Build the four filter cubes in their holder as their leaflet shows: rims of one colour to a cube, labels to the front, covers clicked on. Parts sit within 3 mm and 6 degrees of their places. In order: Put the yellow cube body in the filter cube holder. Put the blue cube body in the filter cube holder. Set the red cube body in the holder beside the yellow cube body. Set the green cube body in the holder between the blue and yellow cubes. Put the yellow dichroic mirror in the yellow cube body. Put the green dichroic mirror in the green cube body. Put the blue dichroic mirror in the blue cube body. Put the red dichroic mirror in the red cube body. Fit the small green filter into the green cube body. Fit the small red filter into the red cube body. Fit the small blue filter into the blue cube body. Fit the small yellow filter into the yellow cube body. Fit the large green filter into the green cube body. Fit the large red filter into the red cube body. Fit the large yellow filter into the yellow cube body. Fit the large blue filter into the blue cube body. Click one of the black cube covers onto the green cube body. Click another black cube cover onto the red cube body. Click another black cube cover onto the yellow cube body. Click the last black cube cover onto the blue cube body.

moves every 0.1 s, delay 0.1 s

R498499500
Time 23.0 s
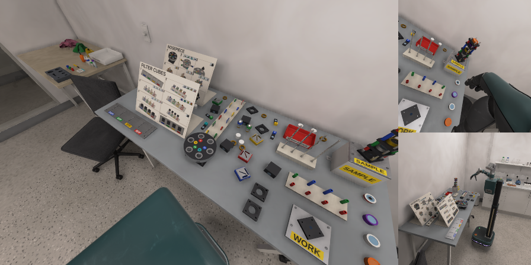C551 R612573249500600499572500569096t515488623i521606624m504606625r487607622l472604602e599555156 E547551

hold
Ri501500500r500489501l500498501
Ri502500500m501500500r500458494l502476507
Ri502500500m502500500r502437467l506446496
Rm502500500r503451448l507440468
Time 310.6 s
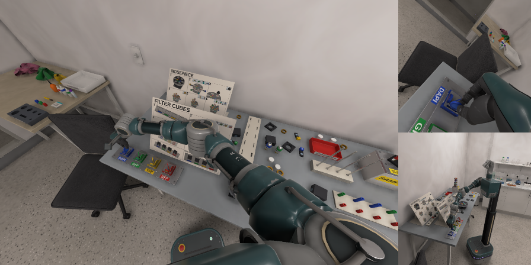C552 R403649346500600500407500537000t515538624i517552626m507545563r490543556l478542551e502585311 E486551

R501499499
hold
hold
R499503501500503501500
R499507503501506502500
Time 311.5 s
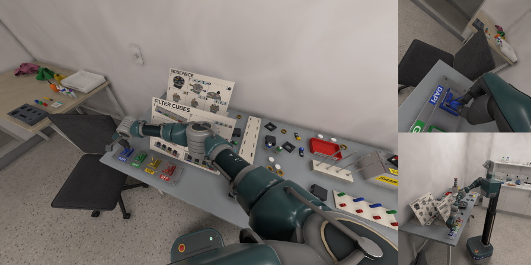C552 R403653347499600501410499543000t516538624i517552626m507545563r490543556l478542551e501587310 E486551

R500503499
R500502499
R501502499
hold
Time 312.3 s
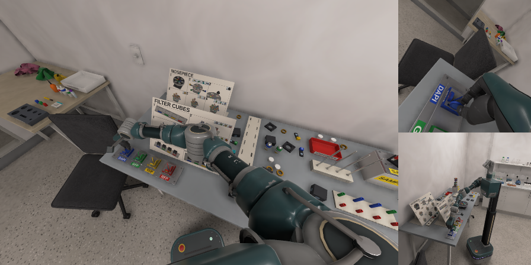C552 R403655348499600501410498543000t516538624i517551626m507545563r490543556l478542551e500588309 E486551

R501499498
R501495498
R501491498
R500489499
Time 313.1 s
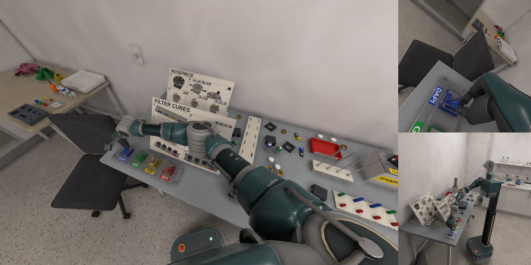C552 R403650347499600501410499543000t516538624i517552626m507545563r490543556l478542551e502586311 E486551

hold
R500499499
hold
R500500498501500502500
R502503499502499505500
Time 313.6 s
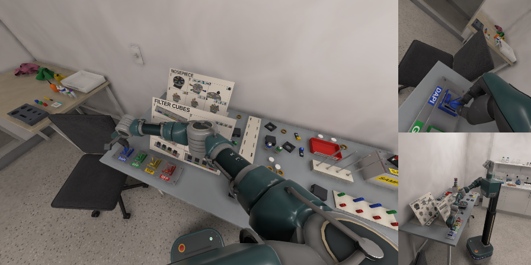C552 R403650348499600501410498543000t516538624i517552626m507545563r490543556l478542551e502586311 E486551

R503507499502499506500
R502509499
R500508498
R500506498
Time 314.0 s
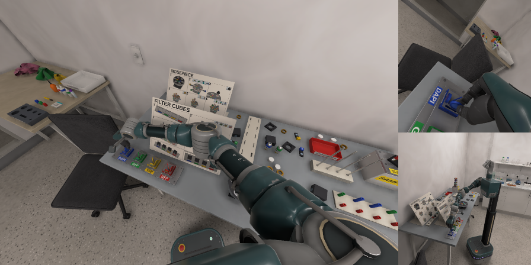C552 R403653348493600503410492542000t516538624i517552626m507545563r490543556l478542551e504589311 E486551

R500504498
R500503499
R500502499
R501502499
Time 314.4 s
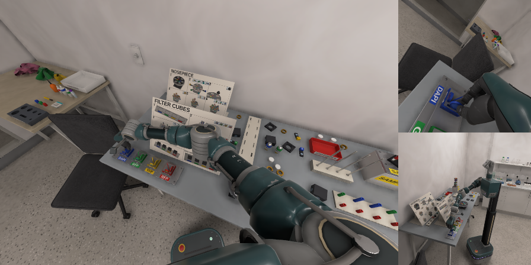C552 R403655348493600503410492542000t516538624i517552626m507545563r490543556l478542551e504590310 E486551

hold
hold
hold
R500501498
R500503498e497498500
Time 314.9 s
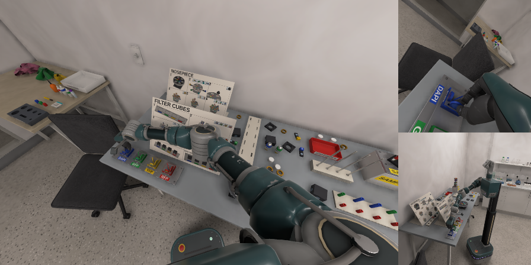C552 R403655348493600503410492542000t516538624i517552626m507545563r490543556l478542551e504590310 E486551

R500505498
R500504499
hold
hold
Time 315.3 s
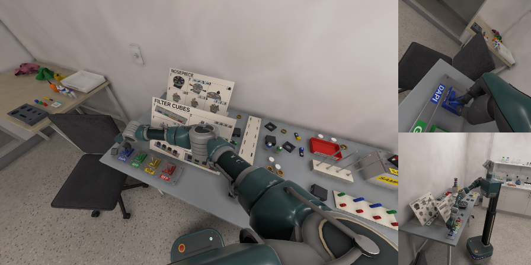C552 R403657347493600503410492542000t516538624i517552626m507545563r490543556l478542551e504589310 E486551

hold
Rt500505498i500498499
R502499498t500499500i500501500
R503500498
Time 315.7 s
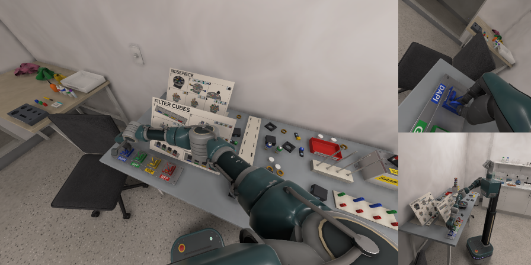C552 R403657347493600503410492542000t515537624i517551625m507545563r490543556l478542551e504590310 E486551

Rt501499500i500502501
Rt500499500i499503501
R501498498t500498500i499504501
R501490498t500494500i499513500m500499504r500498504l501498502
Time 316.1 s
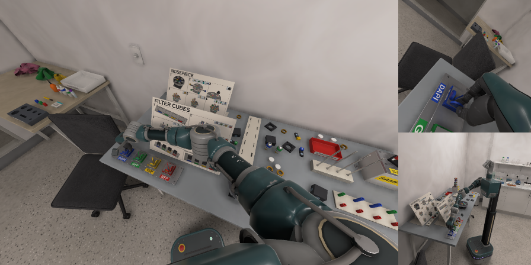C552 R404657347493600503410492542000t516535625i516554626m507545563r490543556l478542551e505590310 E486551

R501481499t500496500i499512499m500499506r500499503l501497503
R500475499t499499500i499506499m500499504r500498507l500498505
R500477499t500502500i500500499m500498504r500499504l500499504
R500484499t500502500m500499504r500500504
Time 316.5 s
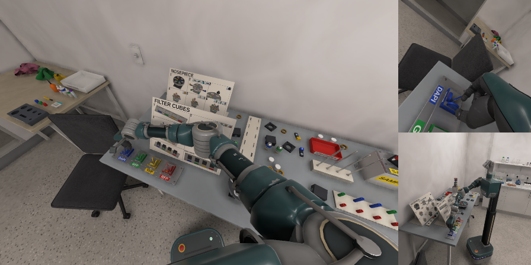C552 R404650347493600503410492542008t515531625i515564626m507544568r490541561l478539555e507586313 E486551

Ri500498500m500499504r500500502l501500502
Rr500500502
Rm500501502r500500502l500500502
Rr500500502
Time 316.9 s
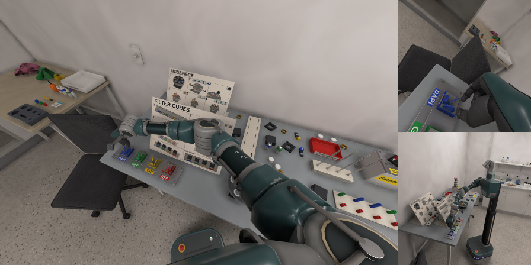C552 R404647347493600503410492542005t515532625i515561626m507543573r490541565l479539559e507586313 E486551

Rt499499500i500502501m499501502l500500501
Rt499490502i500513502m499501512
Rt499474502i503528502m498512534r500499500
Rt500463499i506532499m499541546
Rt501467496i506529496m500554536
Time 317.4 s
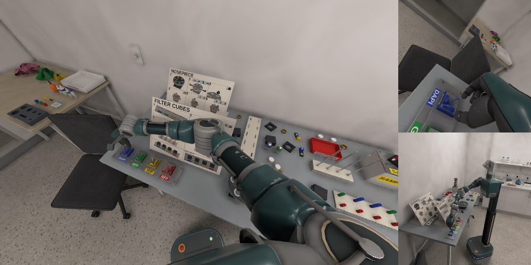C552 R404647347493600503410492542036t514515627i517583628m505549600r490541566l478539559e507586313 E486551

Ri505518496m502547515
Ri503509498m502527502
hold
Rm500504500
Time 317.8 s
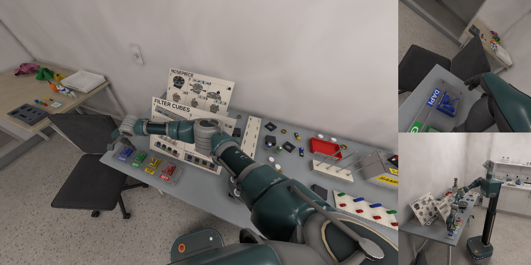C552 R404647347493600503410492542096t515489623i523606624m506605625r490540566l478539559e507586313 E486551

R501495498t500510501i500492501m500494500
R502483498t500516501i500488501m500488500
R507470497500499500500t500516501i500488500m500488500
R517460494t500507500i500489500m500488500e523480516
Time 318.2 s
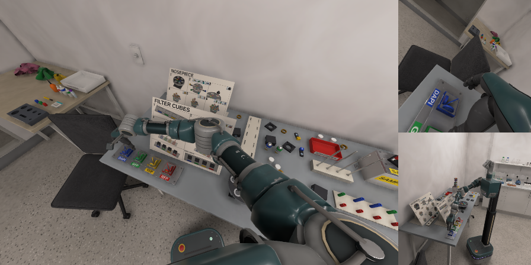C552 R404643347493600503410492542081t515501624i523596625m506597625r490540566l478539559e509583315 E486551

R529460489500498499500t500504500i500494500m500495500
R542467485500498499500i500496500m500495500
R551479481500498499500
R556490480499498499500
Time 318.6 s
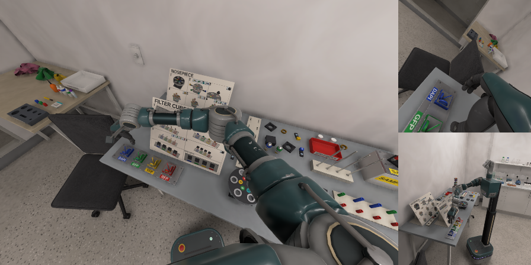C552 R417630343493600503409492540067t516507624i523587625m506589625r490540566l478539559e527578322 E486551

R557497479499497499500
R557501479e558499499
R558501479499498499500
R558501480499498498500
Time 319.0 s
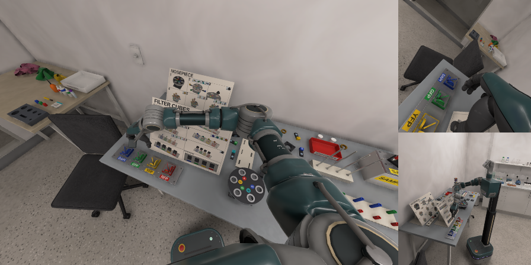C552 R439628335493600503407493537066t516507624i523587625m506587625r490540566l478539559e550577322 E486551

R558501480499498498500
R557501481499498499500
R558502482499497499500
R558501483e557488476
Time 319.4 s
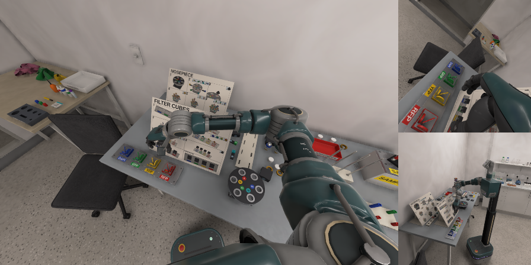C552 R462628327494600502406494535066t515507624i523587625m506587625r490540566l478539559e572576315 E486551

R559501484499498499500e556485471
R559501485499498499500e554484466
R559501486499497498500e553484461
R559501487e550481457
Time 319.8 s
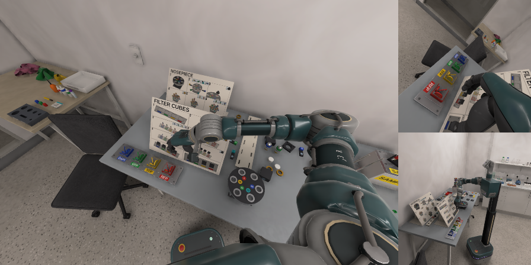C552 R486628322495600502405495532066t515507624i523587625m506587625r490540566l478539559e594570302 E486551

R559500489500498499500
R559500490500498499500
R560501492499497499500
R560501495
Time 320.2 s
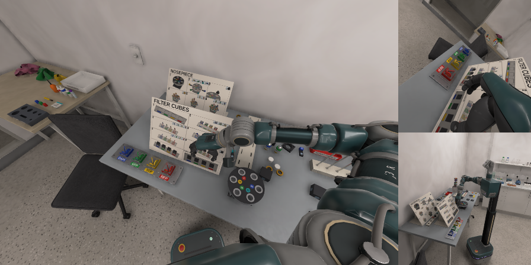C552 R509628318496600502404495529066t515507624i523587625m506587625r490540566l478539559e611562283 E486551

R560500499499498499500
R559500503500498498500
R558500508500497498500
R557500514
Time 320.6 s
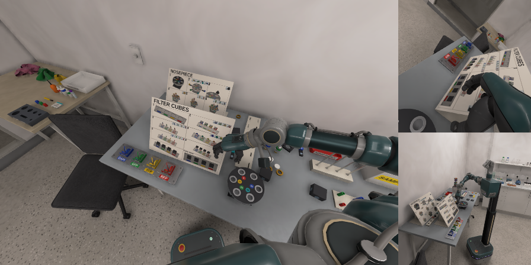C551 R533628318497600501404497527066t515507624i523587625m506587625r490540566l478539559e619555264 E486551

R553500522499497499500
R547499532
R538499541500498499500
R528500549500498499500
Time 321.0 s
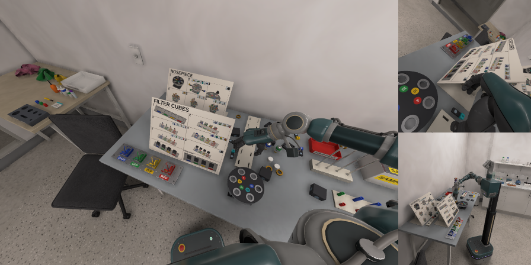C551 R554628329497600500403497524066t515507624i523587625m506587625r490540566l478539559e619554263 E486551

R516500555500497499500
R505499558e483513546
R497499559500498499500e477511550
R492500558
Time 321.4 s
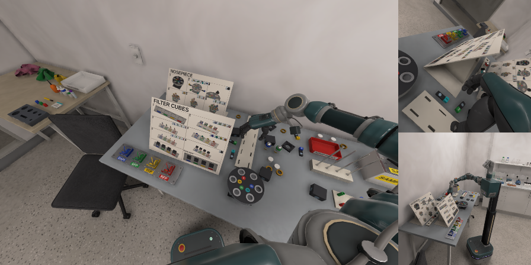C552 R560628351498600500402498521066t515507624i523587625m506587625r490540566l478539559e612559280 E486551

R489505556500498499500
R488515552501498498500
R488526546501498498500
R490538535501498499500
